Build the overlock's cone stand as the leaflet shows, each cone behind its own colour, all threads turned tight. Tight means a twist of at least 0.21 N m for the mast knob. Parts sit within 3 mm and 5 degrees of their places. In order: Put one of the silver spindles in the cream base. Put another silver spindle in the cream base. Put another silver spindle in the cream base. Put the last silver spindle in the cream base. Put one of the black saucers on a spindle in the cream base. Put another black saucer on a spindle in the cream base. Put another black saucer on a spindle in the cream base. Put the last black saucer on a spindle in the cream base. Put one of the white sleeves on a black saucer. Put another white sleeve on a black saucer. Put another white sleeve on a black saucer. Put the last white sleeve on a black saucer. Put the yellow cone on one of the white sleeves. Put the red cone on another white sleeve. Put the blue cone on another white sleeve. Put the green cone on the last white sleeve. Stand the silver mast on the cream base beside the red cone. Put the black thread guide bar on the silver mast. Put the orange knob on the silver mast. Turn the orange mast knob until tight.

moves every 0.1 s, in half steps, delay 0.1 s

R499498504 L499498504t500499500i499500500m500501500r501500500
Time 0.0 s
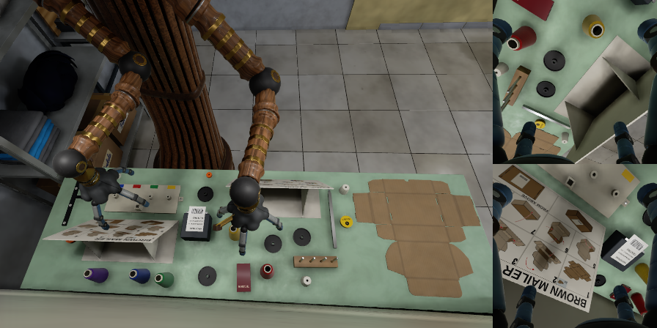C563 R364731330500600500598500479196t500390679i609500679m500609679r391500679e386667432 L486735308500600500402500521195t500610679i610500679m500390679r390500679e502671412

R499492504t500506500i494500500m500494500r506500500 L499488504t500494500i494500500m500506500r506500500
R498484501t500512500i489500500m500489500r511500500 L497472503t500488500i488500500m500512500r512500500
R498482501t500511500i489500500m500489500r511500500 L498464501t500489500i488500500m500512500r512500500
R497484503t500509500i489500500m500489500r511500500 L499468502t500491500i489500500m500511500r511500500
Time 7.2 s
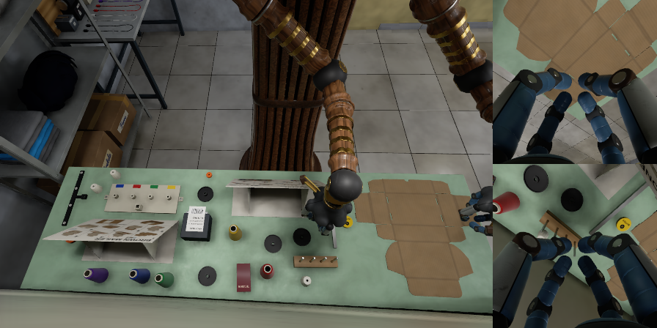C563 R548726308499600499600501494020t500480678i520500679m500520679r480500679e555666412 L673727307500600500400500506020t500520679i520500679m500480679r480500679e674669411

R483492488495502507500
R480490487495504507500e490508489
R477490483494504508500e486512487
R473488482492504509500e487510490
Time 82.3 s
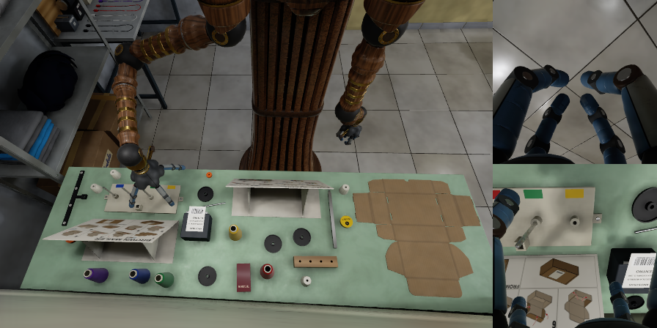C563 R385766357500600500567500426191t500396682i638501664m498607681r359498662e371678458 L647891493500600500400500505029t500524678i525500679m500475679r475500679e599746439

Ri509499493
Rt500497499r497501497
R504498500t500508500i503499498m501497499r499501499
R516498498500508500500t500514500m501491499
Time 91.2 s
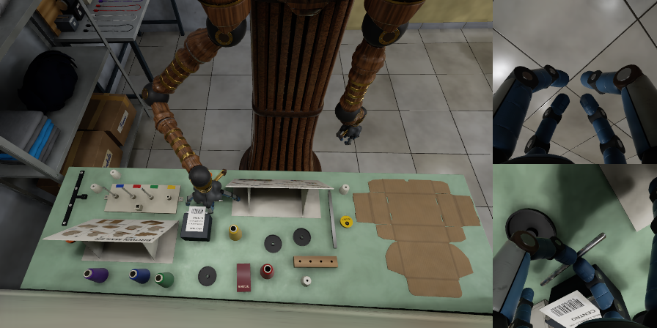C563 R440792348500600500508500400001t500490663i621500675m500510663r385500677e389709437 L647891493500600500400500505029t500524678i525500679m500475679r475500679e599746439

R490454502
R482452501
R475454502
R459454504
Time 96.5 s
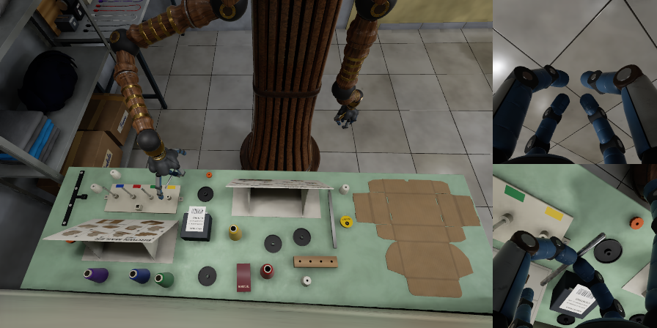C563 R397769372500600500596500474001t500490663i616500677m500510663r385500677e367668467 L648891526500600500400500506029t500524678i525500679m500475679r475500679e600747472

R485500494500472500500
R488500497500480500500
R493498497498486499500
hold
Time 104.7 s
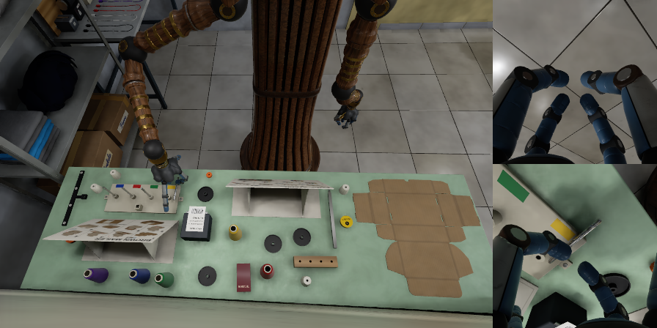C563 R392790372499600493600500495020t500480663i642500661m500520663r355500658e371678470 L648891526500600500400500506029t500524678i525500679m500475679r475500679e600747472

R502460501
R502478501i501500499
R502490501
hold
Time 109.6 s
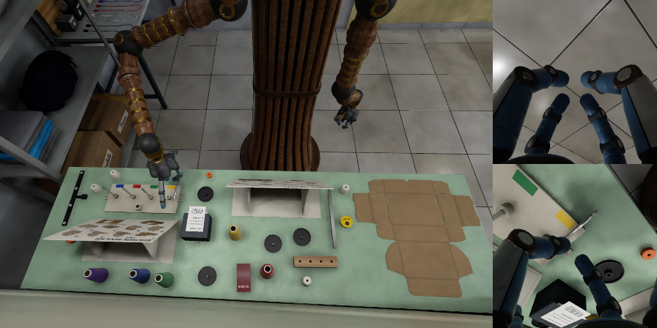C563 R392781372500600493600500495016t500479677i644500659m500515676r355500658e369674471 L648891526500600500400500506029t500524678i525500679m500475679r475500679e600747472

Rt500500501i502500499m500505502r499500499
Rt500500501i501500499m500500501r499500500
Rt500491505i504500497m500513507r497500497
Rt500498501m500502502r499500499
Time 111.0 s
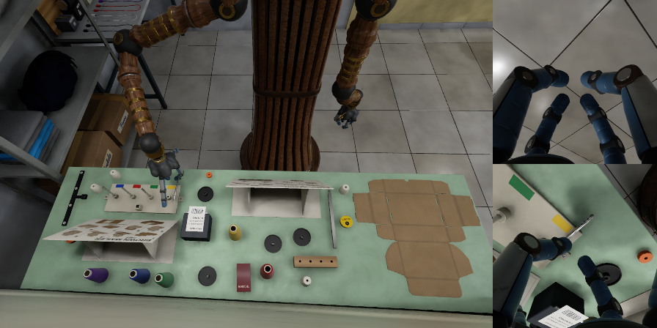C563 R392782375500600495600500495020t500480679i646500658m500520679r357500660e369673472 L648891526500600500400500506029t500524678i525500679m500475679r475500679e600746472

R503566523
R502568510502500501500
R501554503
R502536501
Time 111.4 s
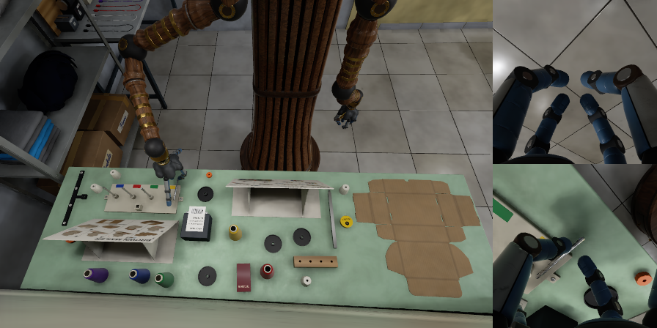C563 R392798380500600500600500495020t500480679i646500658m500520679r357500660e372681471 L648891526500600500400500506029t500524678i525500679m500475679r475500679e600746472

R502516501
R501504503
R501498503
hold
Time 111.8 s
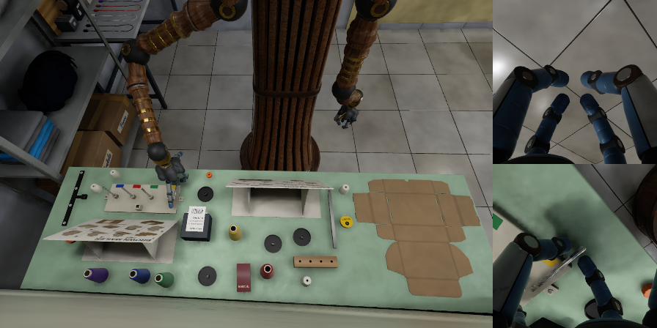C563 R392802380500600500600500495020t500480679i646500658m500520679r357500660e373683470 L648891526500600500400500506029t500524678i525500679m500475679r475500679e600746472

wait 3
R502496501
hold
hold
Rt500501500m500499500r497500497
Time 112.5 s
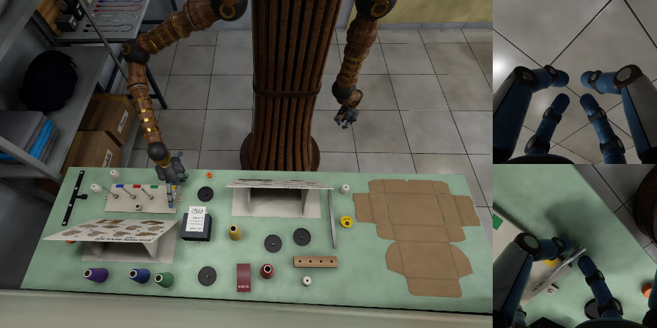C563 R392801380500600500600500495020t500481679i646500658m500520679r357500660e373683471 L648891526500600500400500506029t500524678i525500679m500475679r475500679e600746472

Rt500505500m500495500
Rt500505500
Rt500505500m500495500
Rt500505500m500494500
Rt500505500m500495500
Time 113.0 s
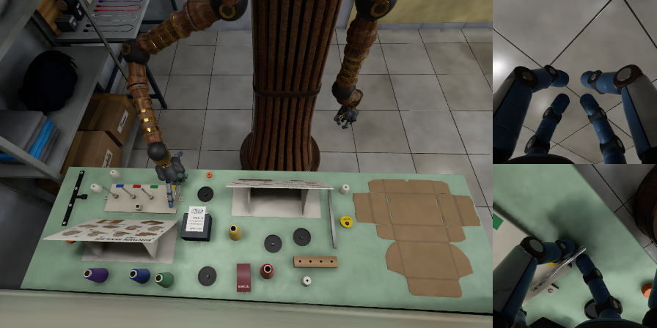C563 R392801380500600500600500495009t500486679i646500658m500515679r358500661e373683471 L648891526500600500400500506029t500524678i525500679m500475679r475500679e600746472

Rt500505500m500494500
Rt500502499m500496498r497500497
Rt500503497i497500502m500494496r499500499
R503486499i496500504r501500500
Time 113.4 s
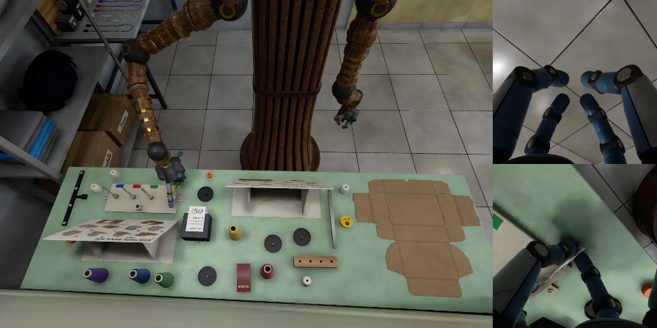C563 R392801380500600500600500495004t500488680i645500658m500512680r359500662e373683471 L648891526500600500400500506029t500524678i525500679m500475679r475500679e600746472

R502468496t500503498i496500504m500496497r501500501
R501458494i493500505
R501456492i496500503r498500499
R501456487
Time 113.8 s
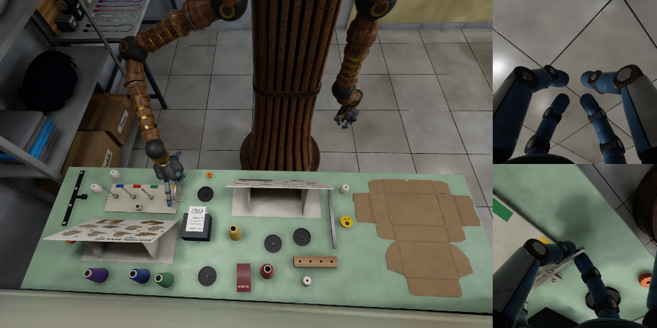C563 R392795379500600499600500495005t500488679i638500665m500512679r361500664e372680471 L648891526500600500400500506029t500524678i525500679m500475679r475500679e600746472

R499458482
R501460478r501500501
R502462475r503500502
R501466472e494482473
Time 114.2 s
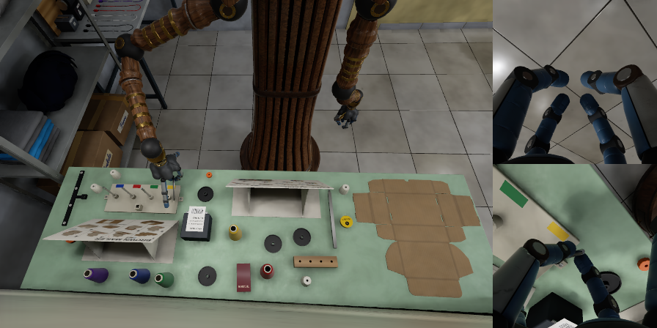C563 R392785374500600499600500495004t500488679i634500667m500512679r361500664e370675468 L648891526500600500400500506029t500524678i525500679m500475679r475500679e600746472

R500468470r501500500e494480469
R499470467r502500501
R500474465
R499478462
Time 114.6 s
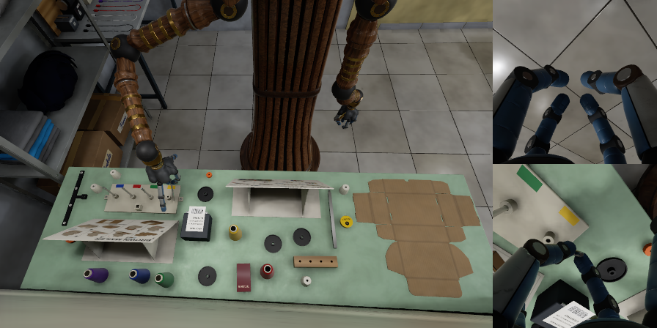C563 R392779366500600500600500495004t500488679i634500667m500512679r364500666e369671461 L648891526500600500400500506029t500524678i525500679m500475679r475500679e600747472

R499480462
R500484461
R501488459
R502492461
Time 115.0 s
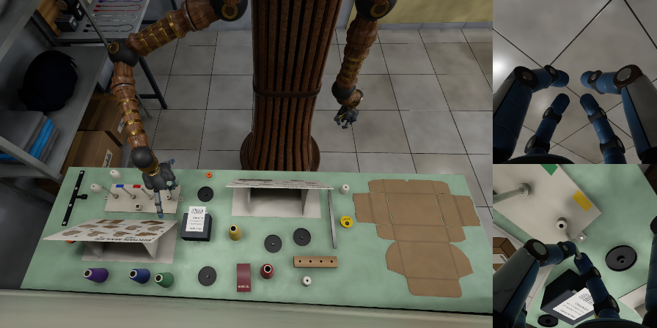C563 R391776357500600500600500495004t500489679i634500667m500512679r365500666e370671453 L648891526500600500400500506029t500524678i525500679m500475679r475500679e600747472

R499496467
R501498478
Rr501500501
Rt500499501i509500492m500502502r494500495
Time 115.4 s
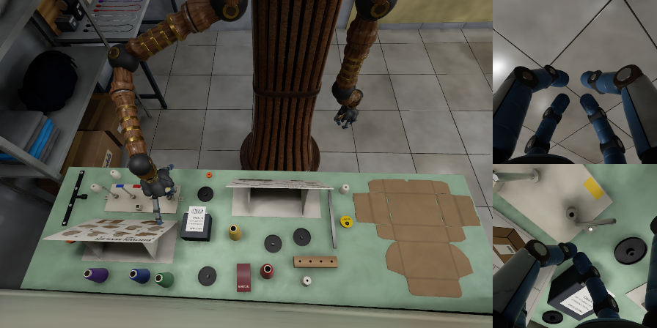C563 R391776352500600500600500495000t500491678i634500667m500509677r365500666e371671448 L648891526500600500400500506029t500524678i525500679m500475679r475500679e600747472

Rt500503501i512500490m500498502r489500491
hold
Rt500501500m500499500
R502490501t500505498i504500497m500492496r500500501
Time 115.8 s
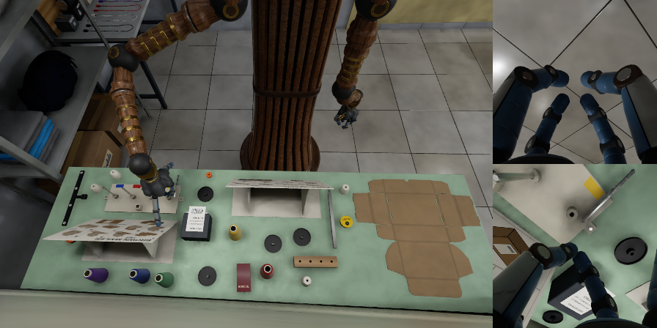C563 R391776352500600500600500495000t500492679i642500661m500509680r356500658e371671448 L648891526500600500400500506029t500524678i525500679m500475679r475500679e600747472

R502468501t500508496i497500502m500488494r506500505
R501466503i492500506m500489494r508500506
Rt500504498m500494497r508500506
Ri492500506r508500506
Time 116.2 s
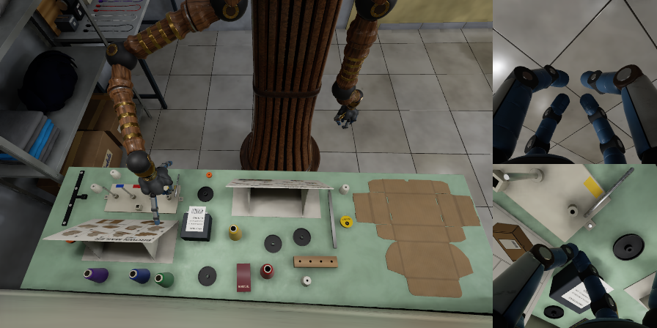C563 R391771352500600499600500495000t500493679i638500664m500508679r361500663e370669449 L648891526500600500400500506029t500524678i525500679m500475679r475500679e600746472

R502498501t500503498m500495497r505500504
Ri497500502r504500503
Rt500503498
hold
Rt500503498
Ri499500500
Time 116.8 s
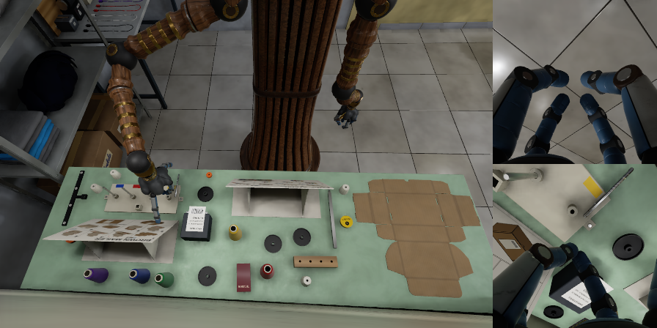C563 R391771352500600500600500495000t500492679i632500668m500508679r367500668e370669449 L648891526500600500400500506029t500524678i525500679m500475679r475500679e600747472

R501498503m500495497r501500501
R504504517t500500499i502500498m500499498r498500499
R504514535t500493499i509500494m500506499r492500494
R506522555500498500500t500485502i511500492m500512500r488500490
R508530571t500487501i510500493m500512501r489500491
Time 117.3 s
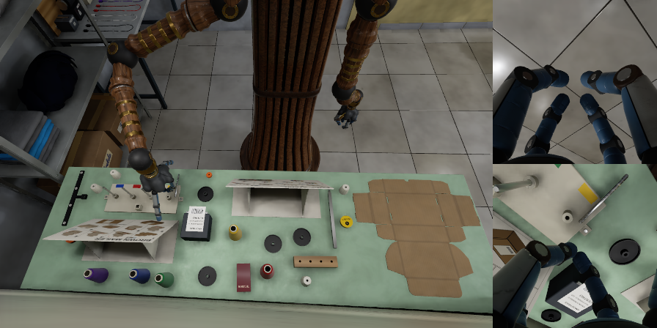C563 R392774359500600500600500495007t500486679i638500664m500512678r361500663e369671455 L648891526500600500400500506029t500524678i525500679m500475679r475500679e600747472

R506536581500498500500t500493500i508500494m500509501
R507536584500498500500e499510567
R509534580m500501500e500506565
R507530573500498500500
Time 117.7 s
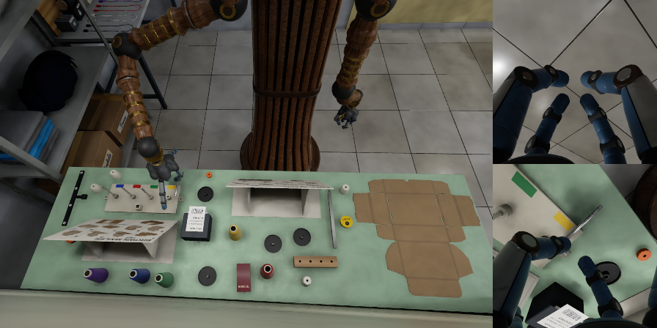C563 R393782377500600499600500497022t500479679i645500659m500521679r354500658e369673470 L648891526500600500400500506029t500524678i525500679m500475679r475500679e600746472

R505524554t500501500
R504514537m500499500
R505506519503500499500
hold
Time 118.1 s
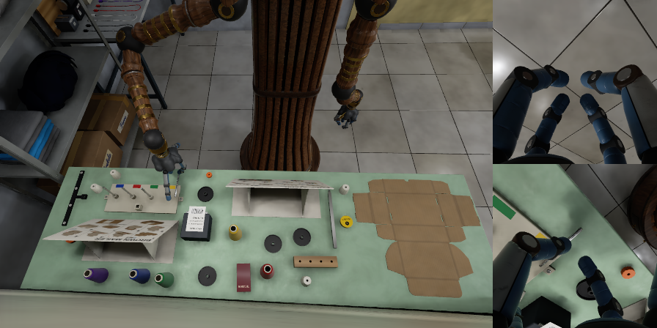C563 R393786385500600499600500498021t500480679i645500659m500520679r354500658e370674478 L648891526500600500400500506029t500524678i525500679m500475679r475500679e600747472

R502500501
hold
hold
R502514501
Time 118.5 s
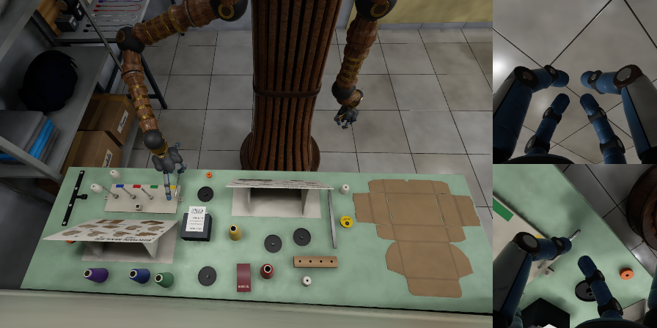C563 R393787385500600500600500498020t500480679i645500659m500520679r354500658e370674478 L648891526500600500400500506029t500524678i525500679m500475679r475500679e600747472

R501534498
R499546497
R496548498
R498538499
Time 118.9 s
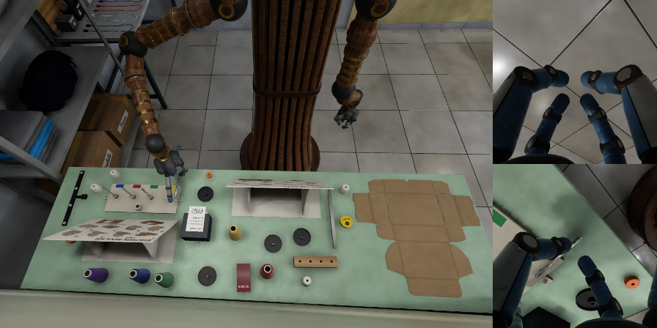C563 R393796385500600500600500497020t500480679i645500659m500520679r354500658e372680475 L648891526500600500400500506029t500524678i525500679m500475679r475500679e600747472

R500524500
R504518502
R504518502
R502516501
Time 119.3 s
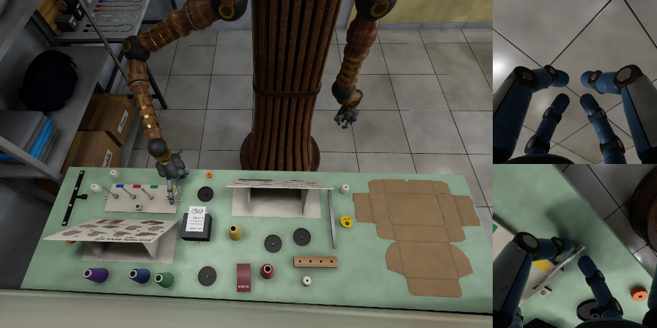C563 R393801385500600500600500498020t500480679i645500659m500520679r354500658e373682475 L648891526500600500400500506029t500524678i525500679m500475679r475500679e600747472

R500514500
R500508500
R501506503
hold
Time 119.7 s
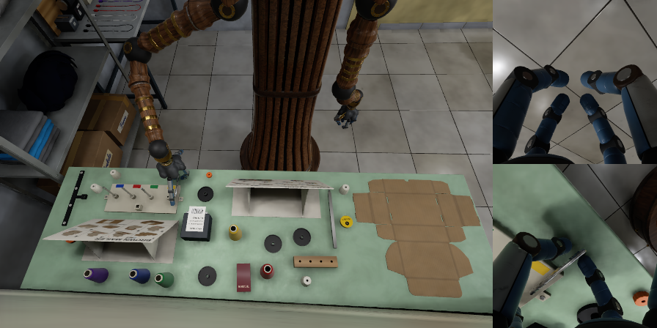C563 R393803384500600500600500498019t500481678i645500659m500519678r354500658e373684474 L648891526500600500400500506029t500524678i525500679m500475679r475500679e600746472

Rt500499501
Rm500501501
R502498501
R502492501
R500490500t500499501m500501501
hold
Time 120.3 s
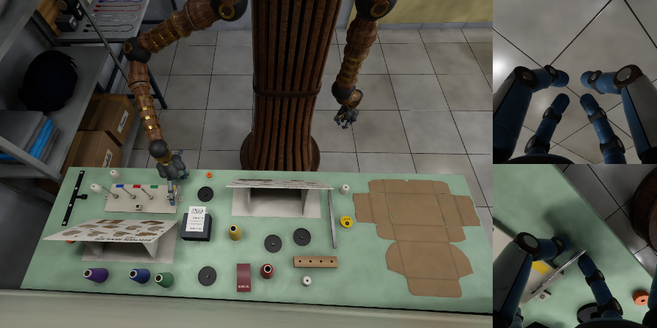C563 R392802384500600500600500498020t500480679i645500659m500520679r354500658e373683474 L648891526500600500400500506029t500524678i525500679m500475679r475500679e600747472

Rm500500499
Rt500501499
Rt500503499m500497499
Rt500506499m500496500
Rt500505500
